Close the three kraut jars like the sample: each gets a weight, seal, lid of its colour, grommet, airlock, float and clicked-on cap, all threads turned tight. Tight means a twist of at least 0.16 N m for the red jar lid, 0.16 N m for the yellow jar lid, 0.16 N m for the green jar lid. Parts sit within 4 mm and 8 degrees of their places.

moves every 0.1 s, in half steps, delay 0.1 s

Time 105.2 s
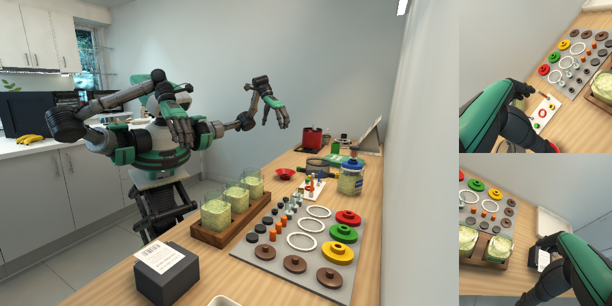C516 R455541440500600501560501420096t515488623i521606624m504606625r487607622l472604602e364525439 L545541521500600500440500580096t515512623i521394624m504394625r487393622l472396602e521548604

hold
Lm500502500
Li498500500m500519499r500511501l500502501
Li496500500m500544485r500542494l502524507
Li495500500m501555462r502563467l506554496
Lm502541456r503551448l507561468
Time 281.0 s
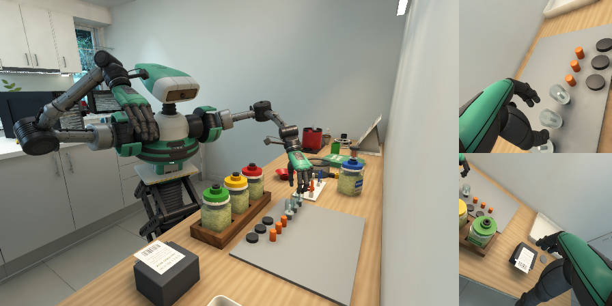C516 R431529419499600500580501440096t515488623i521606624m504606625r487607622l472604602e345533431 L558592459500600500473500596049t515486624i523421625m507421625r490459566l478461560e540529565

hold
L498512498
L496528499
L496536501
L498534500
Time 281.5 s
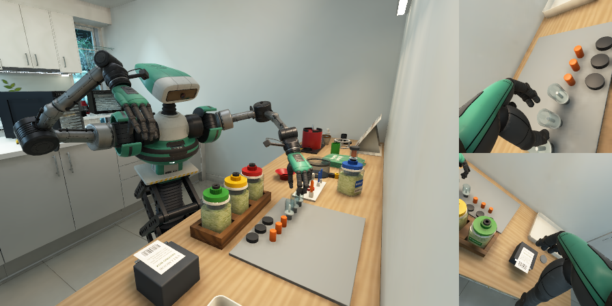C516 R431529419499600500580501440096t515488623i521606624m504606625r487607622l472604602e345533431 L557596459500600500473500596049t515486624i523421625m507421625r490459566l478461560e540530565

L500532500
L500528500e502522502
L500516500e502514502
Le500504502
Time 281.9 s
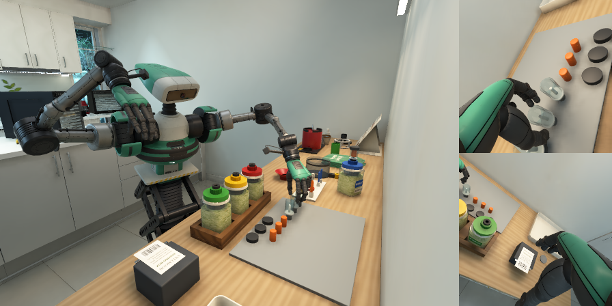C516 R431529419499600500580501440096t515488623i521606624m504606625r487607622l472604602e345533431 L557602459500600500473500596049t515486624i523421625m507421625r490459566l478461560e541533564

hold
Lt500497500i500503500m500502500
Lt500491500i500508500m500508500
Lt500488500i500512500m500512500
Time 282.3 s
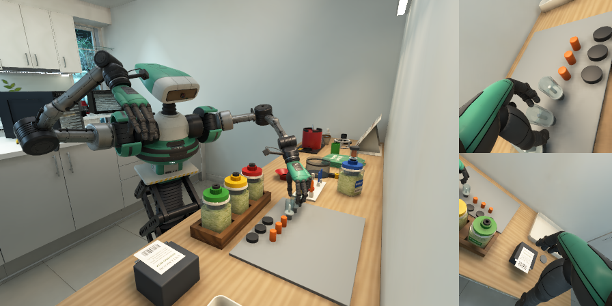C516 R431529419499600500580501440096t515488623i521606624m504606625r487607622l472604602e345533431 L557603459500600500473500596047t515484624i523423625m507423625r490459566l478461560e541534564

Lt500488500i500511500m500512500
Lt501497500i500501500m500501500
Lt501492498i500503499m500502499r500500498l501500498
Lt501485495i499505498m499505497r500500497
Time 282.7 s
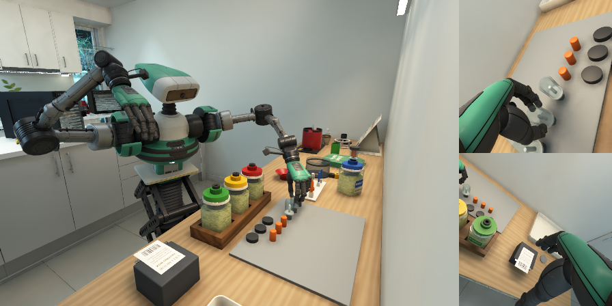C516 R431529419499600500580501440096t515488623i521606624m504606625r487607622l472604602e345533431 L557603459500600500473500596030t515476625i524431626m507431625r490459566l478461559e541534564

Lt501484495i499508498m499508497l501500497
L498496500t501485496i499510498m499509497r500500497
L498480500r500500497l501500498
L498458500l501500498
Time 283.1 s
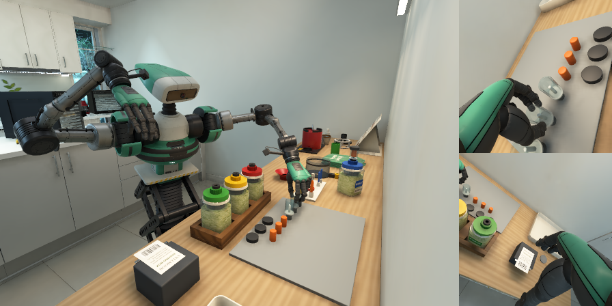C516 R431529419499600500580501440096t515488623i521606624m504606625r487607622l472604602e345533431 L557602459500600500473500596026t515473624i524432625m506432625r490460562l479461556e541533565

L494430499500502500500r500500497l500500498
L483412495500504500500
L460410484500510500500t501484496r500499497l500500498e494472493
L433422473500516500500e494468481
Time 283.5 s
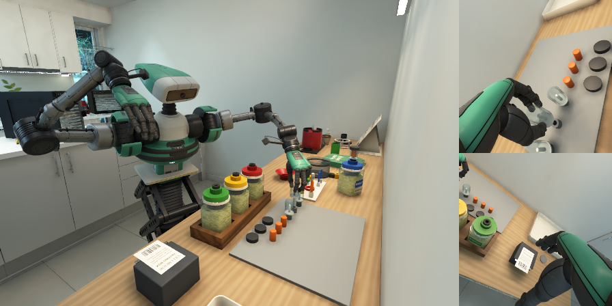C516 R431529419499600500580501440096t515488623i521606624m504606625r487607622l472604602e345533431 L554587458500600500475500597026t515474624i524433625m506432625r490460559l479461554e540529566

L415436466500518500500e493468477
L409446464500516500500r500499498l500499498e493470465
L404456463500516502500e491472459
L402462461500516502500e489470455
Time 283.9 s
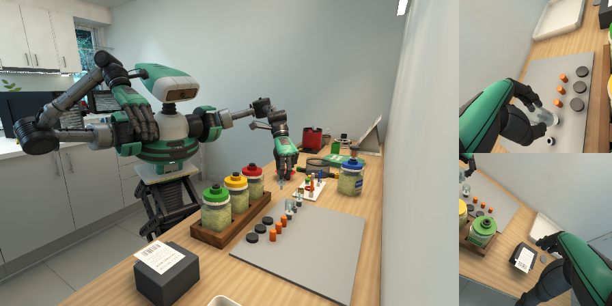C516 R431529419499600500580501440096t515488623i521606624m504606625r487607622l472604602e345533431 L536574451500600500487500599026t515474624i524433625m506432625r490459557l478460552e538522559

L402464461500516500500m501507498r500498499l500499499
L402462461500516500500
L402460461500518500500
L402462461500518500500e477470446
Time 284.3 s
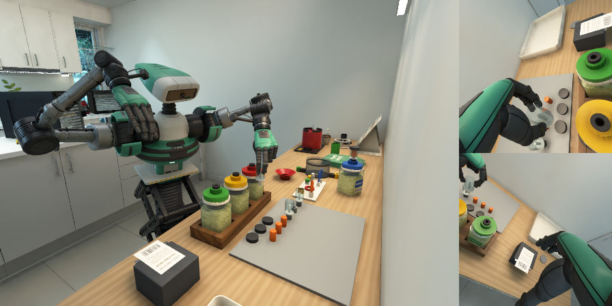C516 R431529419499600500580501440096t515488623i521606624m504606625r487607622l472604602e345533431 L515566443500600500500500600026t515474624i524433625m507432625r490457556l478459551e535517548

L402462459500516500500e472470443
L402464461498514500500e468470443
L406470462498514502500e468478445
L415476466500514502500e469482449
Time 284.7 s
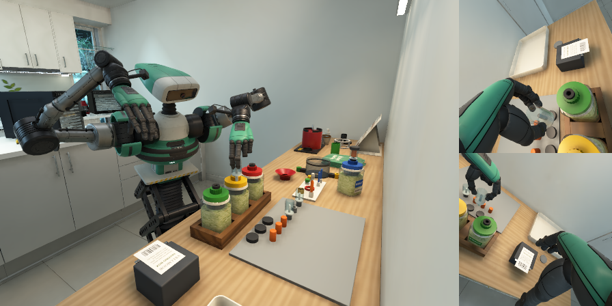C516 R431529419499600500580501440096t515488623i521606624m504606625r487607622l472604602e345533431 L494558434500600500511500599026t515474624i524433625m507432625r490457556l478459551e528510536

L438490476500512500500
L460500486498508500500
L482504493498504500500
hold
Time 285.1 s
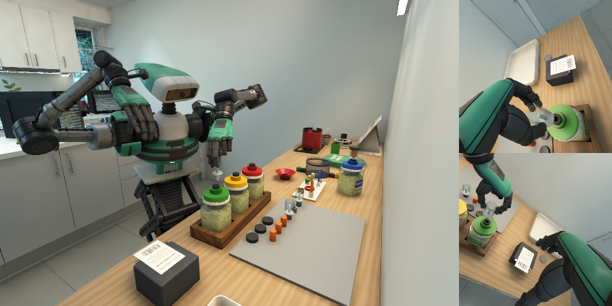C516 R431530419499600500580501440096t515488623i521606624m504606625r487607622l472604602e344533431 L482556429500600500519500598026t515474624i524433625m507432625r490457556l478459551e525509530

hold
hold
L500510500
L500522498
